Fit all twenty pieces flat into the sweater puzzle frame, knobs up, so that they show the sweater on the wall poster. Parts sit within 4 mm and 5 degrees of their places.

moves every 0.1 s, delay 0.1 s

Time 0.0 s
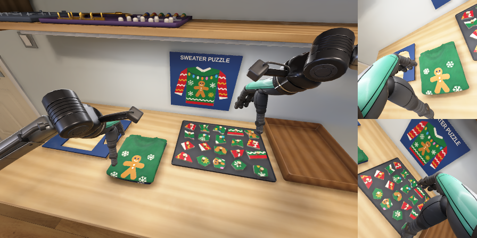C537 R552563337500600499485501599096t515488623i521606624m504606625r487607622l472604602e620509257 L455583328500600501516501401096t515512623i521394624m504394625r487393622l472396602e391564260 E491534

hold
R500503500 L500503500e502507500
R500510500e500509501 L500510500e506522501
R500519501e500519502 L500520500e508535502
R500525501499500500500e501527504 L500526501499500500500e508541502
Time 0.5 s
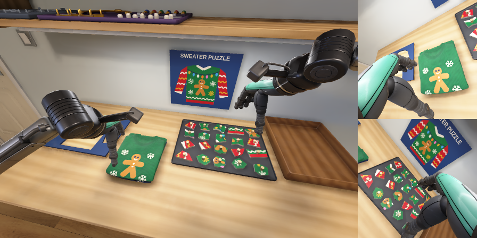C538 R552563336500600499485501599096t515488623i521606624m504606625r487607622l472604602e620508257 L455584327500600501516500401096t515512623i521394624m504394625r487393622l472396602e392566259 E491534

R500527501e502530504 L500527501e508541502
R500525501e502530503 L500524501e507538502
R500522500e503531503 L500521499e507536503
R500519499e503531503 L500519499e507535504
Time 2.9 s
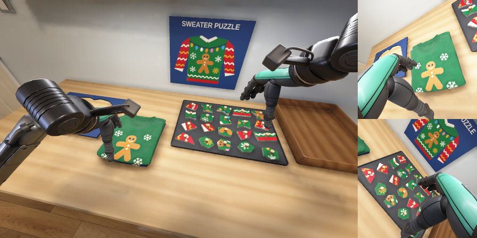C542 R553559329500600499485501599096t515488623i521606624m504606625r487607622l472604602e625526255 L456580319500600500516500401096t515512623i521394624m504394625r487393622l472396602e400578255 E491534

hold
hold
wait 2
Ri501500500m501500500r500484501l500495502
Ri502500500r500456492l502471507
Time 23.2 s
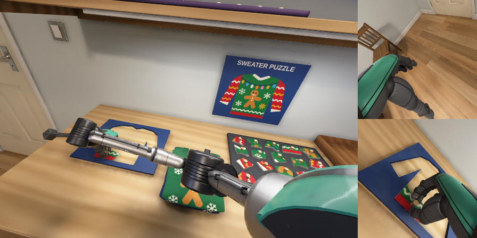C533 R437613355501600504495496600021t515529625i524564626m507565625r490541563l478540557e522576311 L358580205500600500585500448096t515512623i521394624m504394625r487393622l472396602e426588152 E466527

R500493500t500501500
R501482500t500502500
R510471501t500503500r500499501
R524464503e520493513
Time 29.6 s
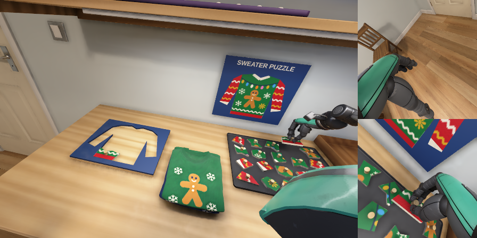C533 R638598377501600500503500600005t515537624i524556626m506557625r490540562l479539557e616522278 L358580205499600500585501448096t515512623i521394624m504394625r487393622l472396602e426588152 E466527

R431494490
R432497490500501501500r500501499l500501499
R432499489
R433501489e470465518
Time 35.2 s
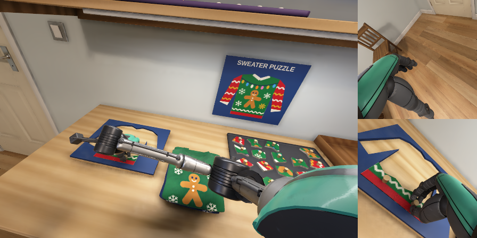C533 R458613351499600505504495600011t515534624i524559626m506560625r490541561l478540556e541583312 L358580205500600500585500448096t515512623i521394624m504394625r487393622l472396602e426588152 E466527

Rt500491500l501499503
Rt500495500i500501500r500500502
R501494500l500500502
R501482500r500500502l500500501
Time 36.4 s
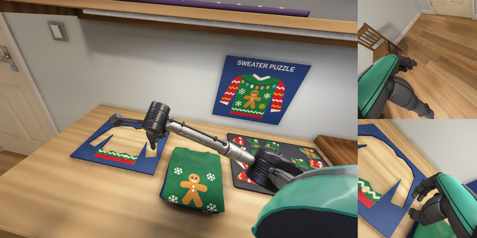C533 R490595353499600505496495600022t515529624i523565626m506565625r491541566l479539560e571574313 L358580205500600500585500448096t515512623i521394624m504394625r487393622l472396602e426588152 E466527

R558499500499496499500
R543499499499497499500
R529499498499498500500
R522499499500498500500
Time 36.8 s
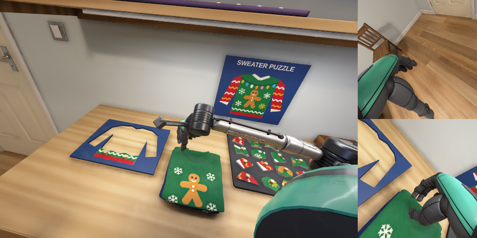C533 R513594352499600504491496599022t515529624i523565626m506565625r491541566l479539560e599554305 L358580205500600500585501448096t515512623i521394624m504394625r487393622l472396602e426588152 E466527

R520499499500498499500
R521499498500498499500
R526500498499498500500e501439479
R541500498499497500500e502440465
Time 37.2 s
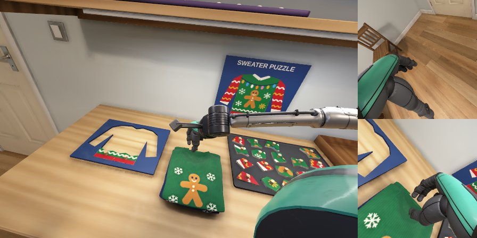C533 R523594351500600504487496599022t515529624i523565626m506565625r491541566l479539560e604522300 L358580205500600500585500448096t515512623i521394624m504394625r487393622l472396602e426588152 E466527

R556500496499496500500
R566499493500496500500
R569499491499495500500
R570500490499495500500
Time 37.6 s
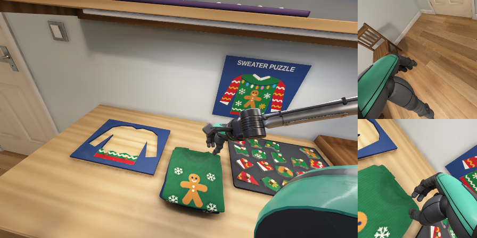C533 R545595349500600503483497598022t515529624i523565626m506565625r491541566l479539560e605498282 L358580205500600500585500448096t515512623i521394624m504394625r487393622l472396602e426588152 E466527

R570501490499495499500
R570501488499495499500
R570501487499495499500
R568500486499495500500e494492488
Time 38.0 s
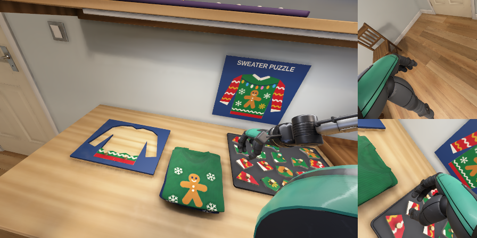C533 R575594345500600502475498597022t515529624i523565626m506565625r491541566l479539560e600486266 L358580205500600500585500448096t515512623i521394624m504394625r487393622l472396602e426588152 E466527

R568500484499495500500e504502487
R568502482498495500500e509508490
R568504481499495499500e510510495
R565508481499495499500e513514499
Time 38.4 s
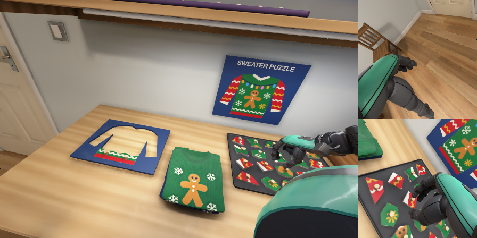C533 R604594338499600501468498595022t515529624i523565626m506565625r491541566l479539560e601486260 L358580205500600500585500448096t515512623i521394624m504394625r487393622l472396602e426588152 E466527

R562510482499495500500
R552515484499496500500
R540521487499497499500
R524522492
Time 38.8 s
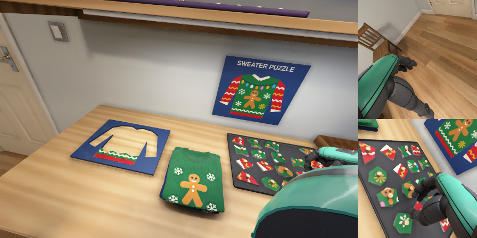C533 R630599329499600500461499592022t515529624i523565626m506565625r491541566l479539560e607493261 L358580205500600500585500448096t515512623i521394624m504394625r487393622l472396602e426588152 E466527

R511519497
R503512499
hold
hold
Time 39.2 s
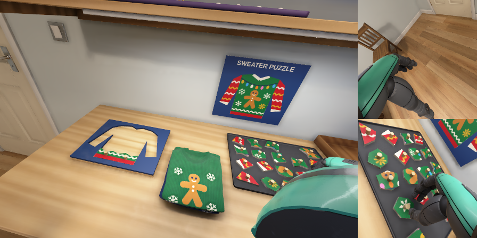C533 R637607327500600500460500592022t515529624i523565626m506565625r491541566l479539560e611500262 L358580205500600500585500448096t515512623i521394624m504394625r487393622l472396602e426588152 E466527

hold
R499503499
R499506497
R499507497
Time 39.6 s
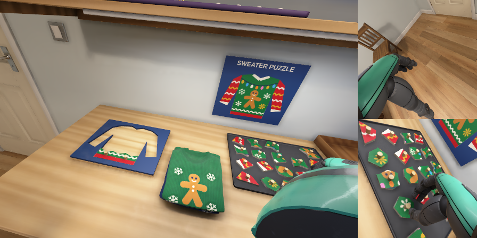C533 R637607327500600500460500592022t515529624i523565626m506565625r491541566l479539560e611500262 L358580205500600500585500448096t515512623i521394624m504394625r487393622l472396602e426588152 E466527

R499508499
R499510499
R500510500t500502500i500497500m500497500
R500508500i500497499m500498499
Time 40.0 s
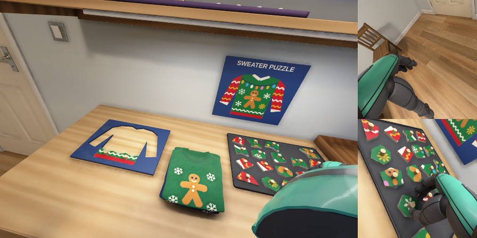C533 R636611326500600500460500592022t515529624i523565626m506565625r491541566l479539560e612502262 L358580205500600500585500448096t515512623i521394624m504394625r487393622l472396602e426588152 E466527

R500506500t500503499i500497499m500498499r500500498l500500498
Rt500503500i500495500m500496500r500499501l501500500
Rt500504500l500500501
Ri500496500m500496500l500500501
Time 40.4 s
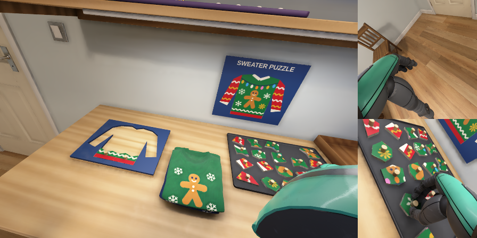C533 R636614326500600500460500592017t515531624i523562625m506563625r491541565l479539559e613504263 L358580205500600500585500448096t515512623i521394624m504394625r487393622l472396602e426588152 E466527

Rt500503500i500494500m500495500
Rt500504500m500495500
Rt500499500i500495500m500495500
Rt500502499i500498499m500499499
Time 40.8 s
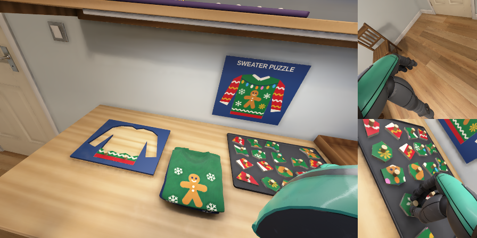C533 R636614326500600500460500592008t515534624i524556626m506557626r491540566l479539560e613504263 L358580205500600500585500448096t515512623i521394624m504394625r487393622l472396602e426588152 E466527

Rt500504499r499501498l500500498
Rt501506499i499498499m500499499r500500497e498499505
R500500500l501500497e496495512
Rr500500497l501501498e494494518
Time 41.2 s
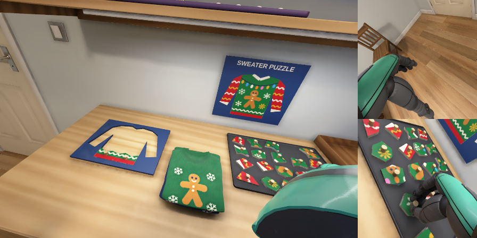C533 R636614326500600500460500592007t515534624i524555625m506557625r490540565l478539558e613504263 L358580205500600500585500448096t515512623i521394624m504394625r487393622l472396602e426588152 E466527

Re493493519
Re493495520
R500495500e492493516
R500484499e491487507
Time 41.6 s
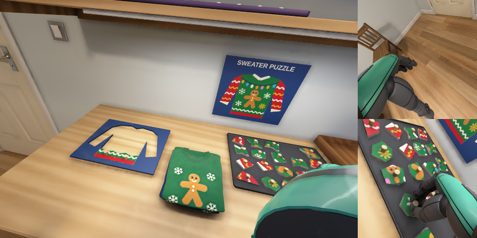C533 R636613326500600500460500592006t515535624i524555626m506556625r490540562l479540556e610501271 L358580205500600500585500448096t515512623i521394624m504394625r487393622l472396602e426588152 E466527

R495473502e488480499
R482464508501502501500e482472495
R467465514500503501500e477469494
R452472520500505500500e476471494
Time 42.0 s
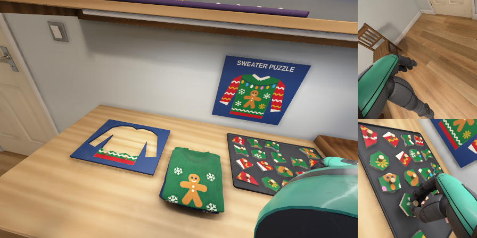C533 R633604327500600500461500592006t515535624i524555626m506556625r490540562l479540556e604493272 L358580205499600500585501448096t515512623i521394624m504394625r487393622l472396602e426588152 E466527

R441482524500505500500
R437490525500506501500
R436494525500506501500
R436497524500506500500
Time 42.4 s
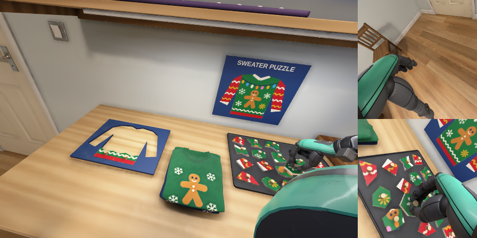C533 R610595337500600500468500595006t515535624i524555626m506556625r490540562l479540556e595482270 L358580205500600500585500448096t515512623i521394624m504394625r487393622l472396602e427588152 E466527

R435499522500506500500
R434499521501506500500
R434498520501506500500
R434498519501506501500e521527514
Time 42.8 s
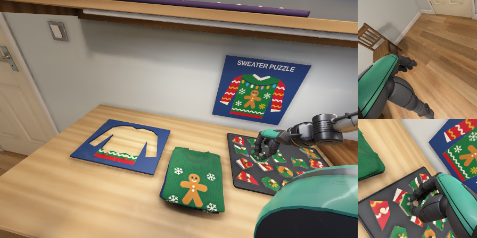C533 R582595347500600500477500597006t515535624i524555626m506556625r490540562l479540556e596483270 L358580205500600500585500448096t515512623i521394624m504394625r487393622l472396602e426588152 E466527

R434499518500506501500e519532526
R433499518500506500500e517541536
R434498516501506500500
R436499514501506500500
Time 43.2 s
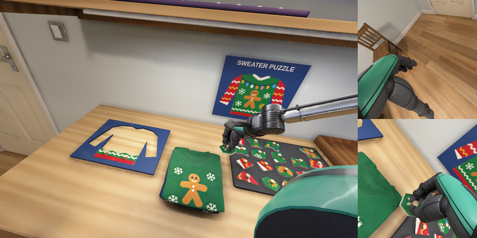C533 R553595355500600499486501599006t515535624i524555626m506556625r490540562l479540556e604496281 L358580205500600500585500448096t515512623i521394624m504394625r487393622l472396602e426588152 E466527

R442499512501505500500
R458500508501504500500
R472500505501503500500
R477499504501502500500
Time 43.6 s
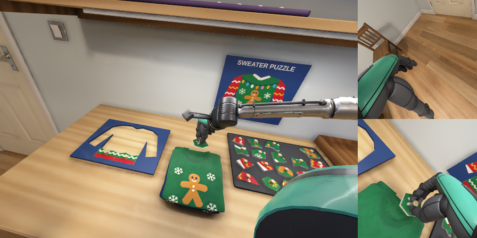C533 R529594360500600500493500600006t515535624i524555626m506556625r490540562l479540556e605522299 L358580205500600500585500448096t515512623i521394624m504394625r487393622l472396602e426587151 E466527

R480500504500503500500t499504499i500498500r500501499l500500499e487584510
R480501503500503500500e479574508
R477501503500502500500e472556509
R460500505500503500500e453551518
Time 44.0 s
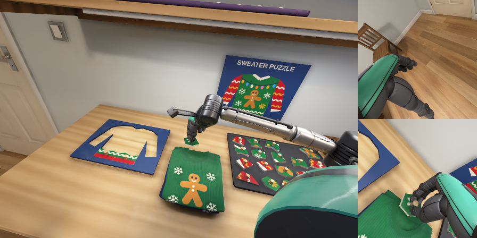C533 R520594362500600500497500600006t515535624i524555626m506557625r490541561l479540555e600553304 L358580205500600500585500448096t515512623i521394624m504394625r487393622l472396602e426588151 E466527

R441500507500505500500
R430499507500506500500
R428499505501505500500e424516524
R429499504501505500500e427504519
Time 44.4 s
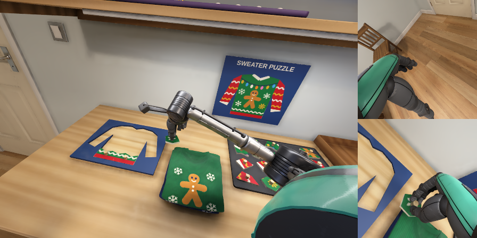C533 R498595365500600499504501600006t514535624i524555626m506557625r490541561l479540555e574573313 L358580205500600500585500448096t515512623i521394624m504394625r487393622l472396602e426588152 E466527

R430499503501506500500e427499512
R431501502501506500500t501504499
R431503501501506501500
R433507500500506501500
